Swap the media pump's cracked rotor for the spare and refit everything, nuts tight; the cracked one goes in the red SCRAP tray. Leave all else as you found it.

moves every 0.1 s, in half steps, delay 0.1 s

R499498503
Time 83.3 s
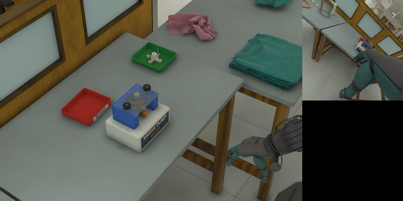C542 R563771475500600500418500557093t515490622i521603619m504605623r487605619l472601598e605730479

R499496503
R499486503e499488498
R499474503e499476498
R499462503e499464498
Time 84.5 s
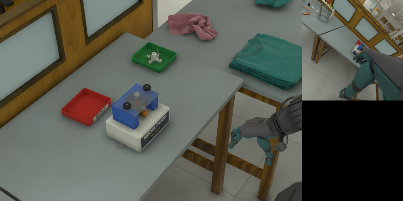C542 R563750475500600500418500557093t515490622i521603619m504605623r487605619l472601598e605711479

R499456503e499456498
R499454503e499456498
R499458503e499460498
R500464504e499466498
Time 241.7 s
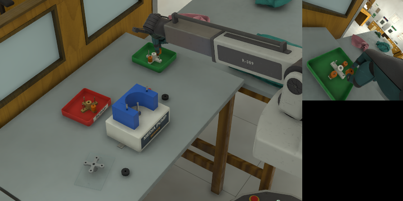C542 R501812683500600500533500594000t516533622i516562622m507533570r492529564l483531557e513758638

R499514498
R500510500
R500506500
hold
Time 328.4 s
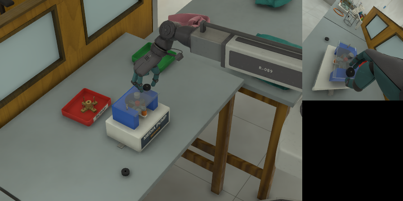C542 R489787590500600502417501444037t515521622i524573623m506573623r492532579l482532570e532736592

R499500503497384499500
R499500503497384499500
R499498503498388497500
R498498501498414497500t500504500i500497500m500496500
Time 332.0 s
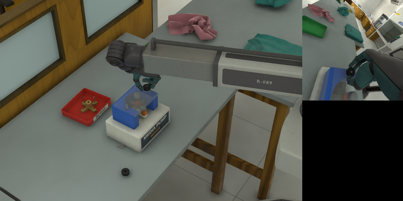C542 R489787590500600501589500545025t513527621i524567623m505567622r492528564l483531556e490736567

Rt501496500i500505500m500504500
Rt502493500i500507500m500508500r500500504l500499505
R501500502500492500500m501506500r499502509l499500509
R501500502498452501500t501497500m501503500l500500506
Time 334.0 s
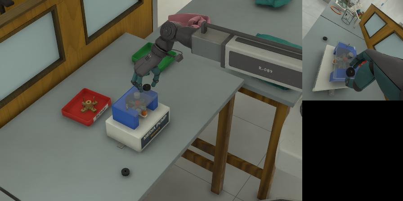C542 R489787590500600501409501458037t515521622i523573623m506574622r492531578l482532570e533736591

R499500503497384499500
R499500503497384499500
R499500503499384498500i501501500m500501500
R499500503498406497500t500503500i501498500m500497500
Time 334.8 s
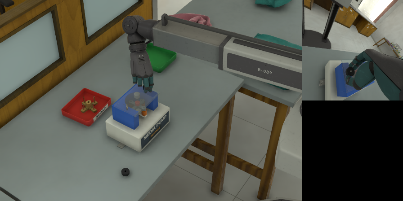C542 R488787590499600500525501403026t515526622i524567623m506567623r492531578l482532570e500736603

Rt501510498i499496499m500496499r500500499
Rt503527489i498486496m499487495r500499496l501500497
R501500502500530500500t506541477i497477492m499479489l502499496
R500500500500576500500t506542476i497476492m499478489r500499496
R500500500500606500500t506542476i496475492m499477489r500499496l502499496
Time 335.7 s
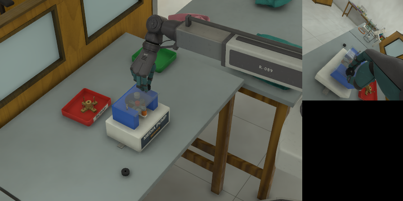C542 R489787590501600501438501422021t512529622i524564622m509565622r492529572l483530563e523736600

R498500501501614502500t507517494i497494498m498492497r500499496
R498500501501612502500t505512496i498495499m499495498r500499496
R498500501501608502500t503509497i499496499m500497499r500500496l500501499
R500500500503604501500t503516495i499492499m500493498
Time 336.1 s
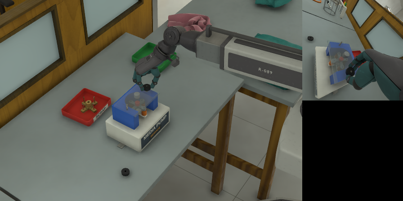C542 R489787590501600499400501497022t516528622i524565623m506565622r492528568l484530558e537736582

R497500499503604501500t504526490i498486497m500488496
R497500499503606501500t505535483i497480494m499482492r500501498
R498500501503610501500i497482494m499483492r500501497
R497500502502614499500t505531486i497484495m500485493
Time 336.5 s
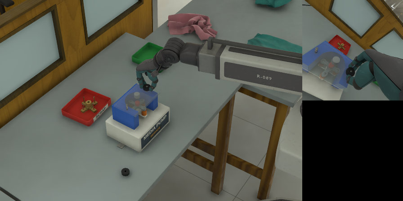C542 R489787590500600499422501562021t515529621i524565623m506565622r492528566l483531557e534736564

R498500504502614499500t505529487i497485495m501487494
R498500504503616498500t505527489i498486496m501488495
R498500504501616497500t505524491i498488497m500489496l501500500
R498500504501616497500t504522491i498489497m500490496
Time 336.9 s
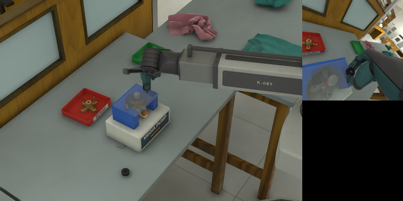C542 R489787590499600500507501600021t515528622i524565623m506565622r492529565l483531557e515736556

R498500504501614497500t505520492i498490497m500491496
R498500504501604497500t503514496i499493499m500494498
R498500504499574498500t501503500i500498500m500498500r499500500l500500501
R498500504499540498500t500499500i500499500m500499500r500500501
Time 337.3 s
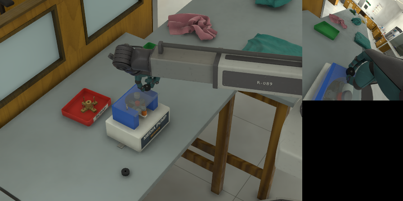C542 R489787590499600501579501561022t514529621i524565623m506566622r492529564l484531556e493736563

R499500503499518498500i500500499m500500499r500500501
Rt501499500i500501500r500500499
Rt501499500m500501500r500500499
Rt501496500i500504500m500503500
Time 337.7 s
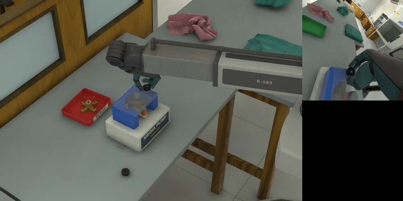C542 R489787590499600501589500545025t514527622i524567623m506567622r492529565l483531557e489736567

Rt501494500i499507500m500507500r500500503l500499504
R499500503500496500500m500507500r500499506l500499506
R499500503500460500500t500498500i500503500m500503500r499501509l499501507
R501500502500416500500l500501505
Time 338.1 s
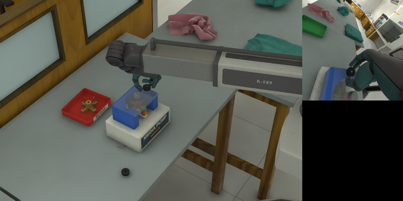C542 R488787590500600500589500546037t515522622i524573623m506573623r493529568l483530560e489736567

R503498501500392500500r499502505l500502507
R501498502500384500500r500502504l500501506
R501500502500384500500l500501505
R501500502501384502500
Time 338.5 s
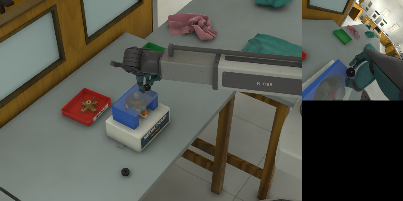C542 R488787590500600500545500589037t515521622i524573623m506574623r492530576l483531567e506736557

R501500502499384503500
R502498499499384503500
R501498502501390502500
R502498503501392502500
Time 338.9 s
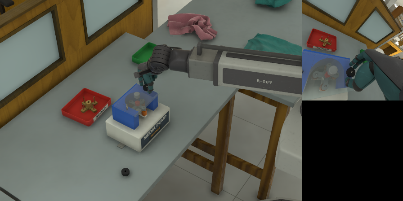C542 R488787590501600499450501586037t515521622i524573623m506574623r492532578l482532570e528736560

R502498503499394503500
R499498503498396504500
R499500503498394504500
R499500503499390503500
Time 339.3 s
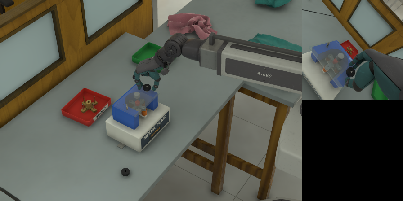C542 R489787590501600500403501523037t515521622i524573623m506574623r492532578l482532570e538736575

R499498503498386501500
R498498504497384499500
R498500504497384499500
R499500503497384499500
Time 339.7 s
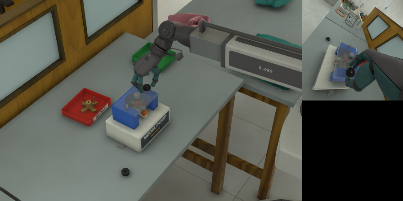C542 R489787590500600502418501442037t515521622i524573623m506574623r492532578l482532570e529736594

R500500504497384499500
R499500503497386499500
R499498503497402499500t500503500i500497500m500498500
R499498503498434497500t500505500i500495500m500496500
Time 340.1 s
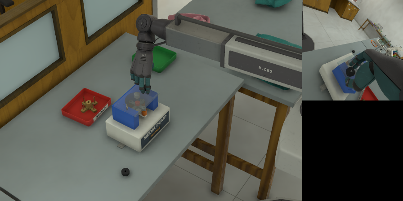C542 R489787590499600501492501400037t515521622i524573623m506574623r492532578l482532570e508736604

R500498500498464497500m500496500
R500500500499486498500t500504500i500495500m500496500
Rt500504500i500495500m500496500
Rm500496500
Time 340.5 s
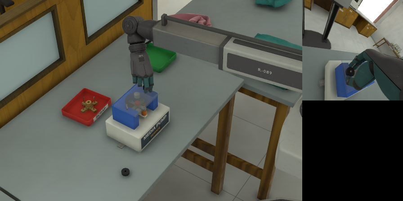C542 R489787590500600500525500403028t515526622i524568623m506569623r492532578l482532570e500736603

Rt501505498i499496499m500498499
R501500502500522500500t503524491i498487497m500490496r500499497l500500498
R501500502500566500500t506539480i497478493m499481491r500499496l501499496
R501500502500600500500t507544474i496475491m499479490r500499496
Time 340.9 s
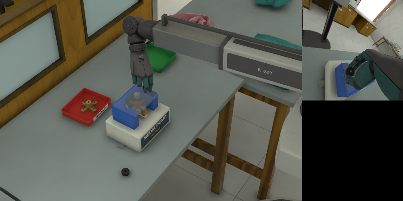C542 R488787590500600500518500402023t514528621i524566623m506566622r492531578l482532570e501736604

R501498502500614500500t509544474i495473490m499478489r500499496l502499496
R500498500501616502500m499479490r500499496l501500496
R502498499501614502500i495474491r500499496l501500496
R503498501501616502500t513540478i491481493m495481491r500499496l501500496
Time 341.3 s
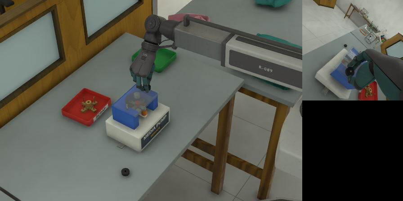C542 R488787590501600500441501419018t509530621i530561622m510564622r492530573l483531564e522736600

R503498501501616502500t517532484i490488496m494484493r500499496l501500496
R502498499501614502500t519525490i491491497m494488495r500499496
R500498500501610502500t517520493i495491498m497491497r500499496l500500497
R499500498503606501500t512517495i496490498m499494498r500499496
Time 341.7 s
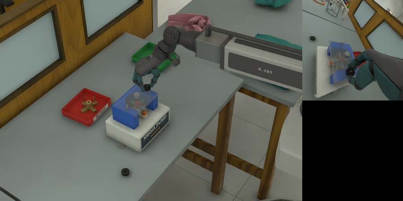C542 R489787590501600500400501493020t512529621i525564623m507565622r492529569l484531559e537736583

R496500498503604501500t507515495i497489498m500496499r500500496
R495500496503604501500t504514495m500497499
R496500498503608501500t504522492i498485496m500494498
R495500499503612501500t506531486i498481494m500489495r499501498
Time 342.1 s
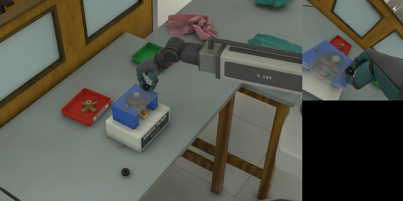C542 R489787590500600499426501567022t517528622i523566623m505564622r492528565l483531557e535736565

R496500500502614499500t507536482i497477493m500486494
R494500501502614499500t507538480i497476492m500485493
R492500502502616499500t508540478i496475491m500484492r500500498
R493500504502616499500t508539479i496476492m500485493
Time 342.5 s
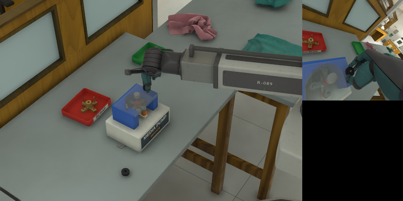C542 R489787590499600499491501600021t516529622i524565623m505563622r492529565l483531556e517736556

R493500504499616498500t509537481i495478492m500486493
R495500503499610498500t510533484i495481494m500488495
R496498505501580497500t510528488i495483495m500490496
R497498506501546497500t509524490i496485496m500492497
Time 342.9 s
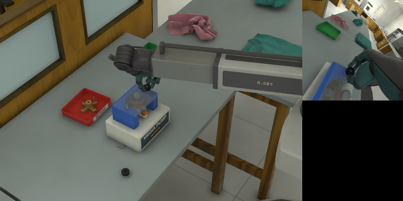C542 R489787590499600500578501563020t513529621i525565623m506564622r492529564l483531556e494736563

R497500506499522498500t508522491i497486496m500493497
Rt508520493i498486497m500494498
Rt508522492i498484496m500492497
Rt508528488i497480494m500488495
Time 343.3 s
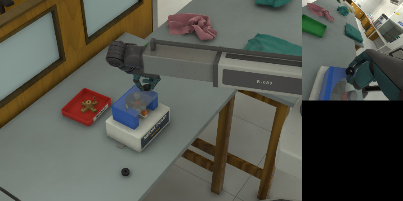C542 R489787590500600500589500545021t515529621i524567623m505565622r492529564l483531556e489737567

Rt506523491i497484496m500491496r500500499
Rt502508498i499495499m500497499
Rt501500500i501501500m500501500r499500500l500500499
Rt501499500m500501500r499500500l500500499
Ri500501500m500501500r500500499l500500501
Rt501499500i500501500m500501500r501500500l500500501
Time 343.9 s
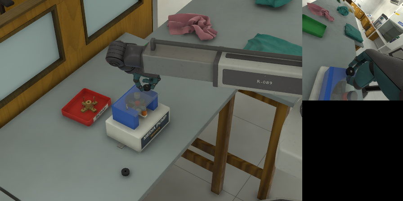C542 R489787590500600500589500545025t514527622i524568623m504566622r492529564l483531556e489737567

Rt501498500i500503500m501503500
Rt501495500i500505500m501506500r500500503l500500502
Rt501496500i500504500m502507500r499499505l500500509
Rt501498500i499501500m501504500r499501509l500500507
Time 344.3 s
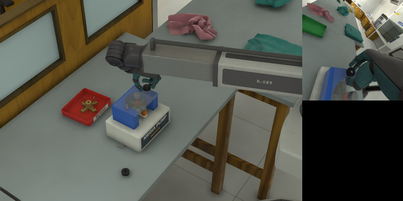C542 R488787590500600500589500545033t515524622i524572623m505571623r493529566l483531557e489737567

R501500502500494500500i499500500l500501509
R501500502500460500500t500499500i500501500
R501500502498424501500r500501503l500501505
R501498502500408500500r500501503
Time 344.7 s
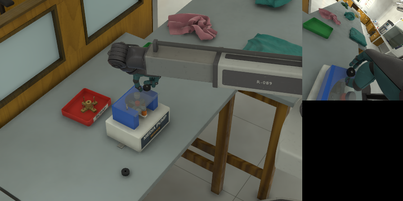C542 R488787590500600500578500563036t515522622i524573623m506573623r492530575l482531567e491737565

R501498502501406502500
R500500500501406502500r499501501l500501502
R500500500501406502500l500501502
R501500502500404500500
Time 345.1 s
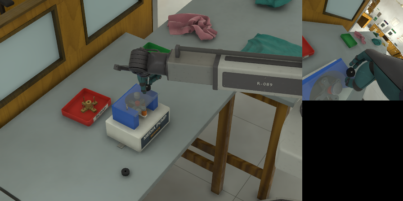C542 R488787590500600500518500598037t515522622i524573623m506573623r491531578l482532569e509736556

R501498502500404500500
R501498502499406503500
R501500502499410503500t500502500i500495499m500499500
R501498502502432503500t500505500i500492499m500496500
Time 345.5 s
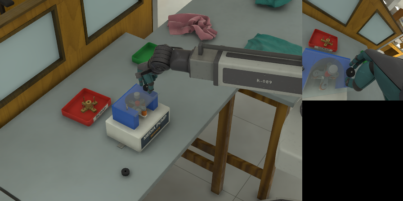C542 R488787590501600500449501586037t515522622i524573623m506573623r491531578l482532570e527736559

R499498503502458503500i500493500
R499500503499480503500t500504500i500497500m500496500
R499500503498494501500t500504500i500498500m500496500
Rt500499500m500496500
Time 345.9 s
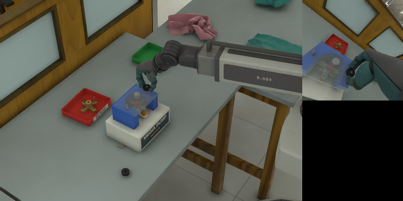C542 R488787590500600501427499568027t515526622i524566623m506569623r491531578l482532570e534736564

Rt500501500i499500500m500501500
R500500504500506500500t502519494i498492498m500493497r500499498l501500499
R499500503500530500500t504536484i497482495m499484493r501499496l501499496
R499500503500556500500t506546473i497475491m499477489l502499496
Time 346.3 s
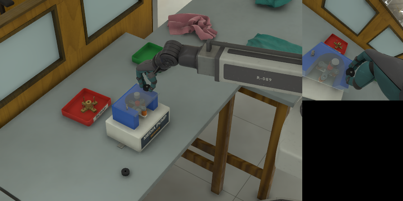C542 R488787590500600500430499572023t515528622i523565623m506566622r491531578l482532569e534736564

R499500503500568500500t507544474m499479490r500499496l502499496
R500500504500568500500t509544473i495476491m499477489r500499496l502500496
R500500504500556500500r500499496l501499496
R500500504499540498500t511540478i495479493m501480491r500499496l501499496
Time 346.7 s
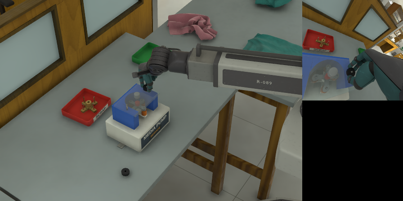C542 R488787590499600500471499596019t513530621i521564623m500564621r492530573l484531564e525736557

R503498505499522498500t506534483i502479494m506487494r500499496l500499496
Rt503530486i502482495m506489495r500499496
Rt501525489i499485496m503491496r500499496
Rt499521492i499488497m502493497r500499496l500501499
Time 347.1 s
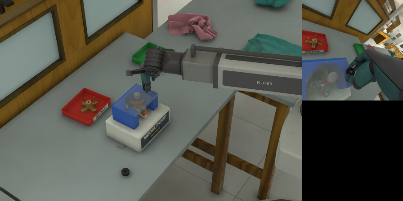C542 R489787590499600500485500599020t517529622i523565623m505564622r492529569l483530559e521736556

R499500503500504500500t499517494i499490497m501495498r500500496l500501499
R498500504500530500500t498516494
R498500504500554500500t499521492i498487496m500492497
R499500503502548499500t503532485i497482494m500486494r500501498
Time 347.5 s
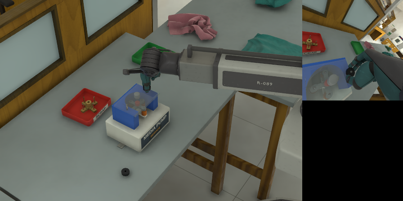C542 R488787590499600500500500600022t514528622i524564623m506565622r492528566l483531557e518736556

R501500502501528497500t508542477i496477492m499479490
R502500503499512498500t510540478m499480490r500501497l501500500
Rt512544474i496476491m499477489
R504498502500502500500t513543475m501478489
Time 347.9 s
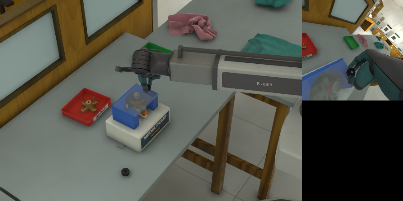C542 R488787590500600500519500598020t510529621i524562622m505565622r492529564l483531557e511736556

Rt512540479i495480493m499480491
Rt510535483i491485495m495484493
Rt507524491i492490497m497489496
Rt503509498i500495499m500496499r500500499
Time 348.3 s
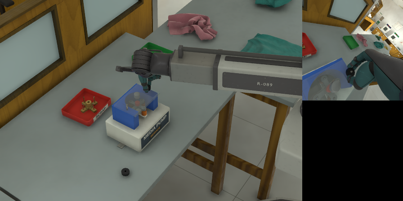C542 R488787590500600501519499598020t512529621i526562623m508566622r492529564l483531556e511736556

Rt501500500i504497499m502500500r500500501
Rt501500499i504498499r499500500
Rt501500499i502500499m501500499r500500499
Rt501500499m501501499r500500499
Rt501498500i500504501m500503500r500500502l500500502
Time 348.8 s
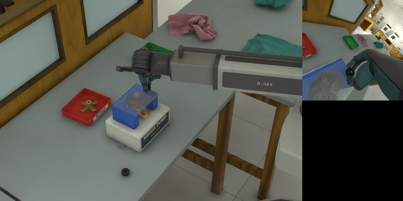C542 R489787590500600501519499598023t512526621i530561622m509567623r492529565l483531557e511736556

Rt502494500i499508501m499507500r499501506
Rt503493500i497511501m498509500r499501507l499500508
Rt502496500m498506500r499501504l500500506
Rt501500500i496504500m498501500r500501507l500501509
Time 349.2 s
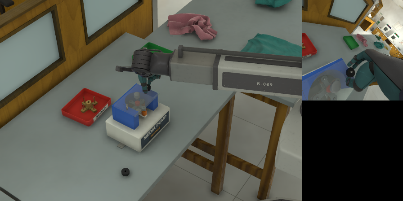C542 R488787590500600501519499598032t513523621i530567623m509572622r492529569l483531558e511736556

Ri496501500m498498500r500500505l500501503
Rr500501504l500501502
R501490502r500501502l500501502
R501478502l500501505
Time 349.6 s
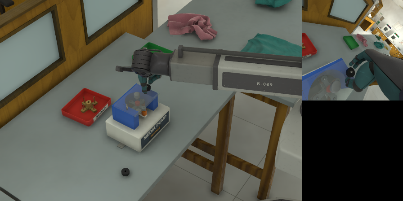C542 R488787590500600501519499598038t514521621i525573623m506575622r492530576l483531566e511736556

R500466500498498501500
R497458495498494501500
R494468485500484500500
R492484475500474500500
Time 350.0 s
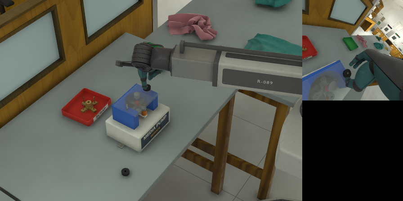C542 R488781590499600500518500598038t515521621i524573623m506574622r492531578l482532570e512730555

R488496459500460500500
R485502446500450500500
R482504434500438500500
R479504424500430500500
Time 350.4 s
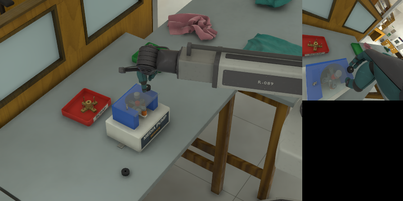C542 R486778580500600500488500599038t515521621i524573623m506574622r492531578l482532570e517729548

R477508421498428501500
R477514421498428501500
R477522421498426501500
R476530419498426501500
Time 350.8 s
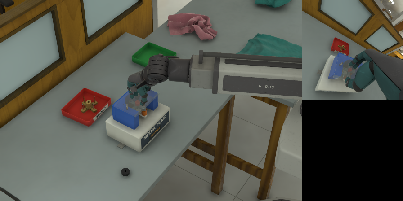C542 R481780563500600501439499579038t515521621i524573623m506574622r492531578l482532570e525730539

R477536421498426501500
R477542421497424502500
R477550421496426500500
R476556424497428499500
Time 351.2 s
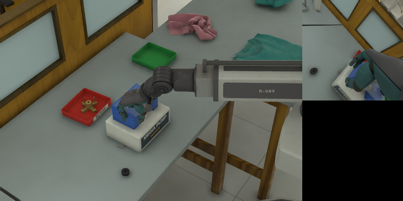C542 R476788544500600501406499533038t515521621i524573623m506574622r492531578l482532570e528736535

R478562427498432501500
R481568435497438502500
R484576449496452500500
R489580465497466499500
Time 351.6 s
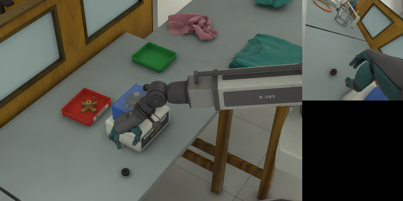C542 R471801528499600501402500482038t515521621i524573623m506574622r492531578l482532570e522748534

R493572481497480499500
R497556495498492501500
R500538500
R501524502
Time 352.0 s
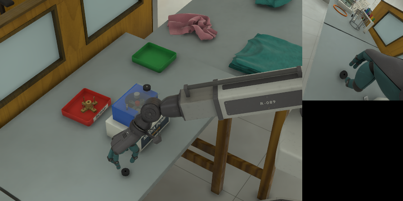C542 R469817522499600501406500465038t515521621i524573623m506574622r492531578l482532570e518760533

R499514503
R499506503
hold
hold
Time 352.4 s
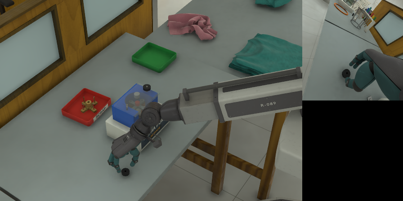C542 R469821522499600500406499465038t515521621i524573623m506574622r492531578l482532570e518764533

R500510500
R499520498499500498500
R498524501
R499522503i500499500
